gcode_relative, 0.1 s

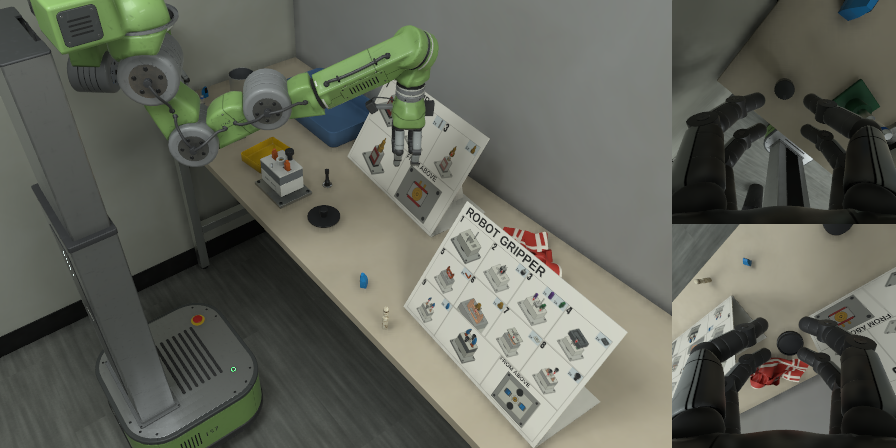R 519 -451 321, 0 0 -100, 59 81 0, 30, tips 19 -23 147, 18 23 147, -18 22 146, -18 -23 147. L 367 533 69, 0 0 -100, 70 -72 0, 38, tips 19 27 146, 18 -27 147, -18 -27 147, -18 27 147. Base. Camera -256 -1252 1124, 43 60 -68, 81 -59 -1

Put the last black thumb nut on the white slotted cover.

T1 G91 G1 X0.0 Y0.0 Z0.0 A0.0 B0.0 C0.0 S29.6
T2 G91 G1 X0.2 Y-0.4 Z-7.7 A0.0 B0.0 C0.0 S37.7
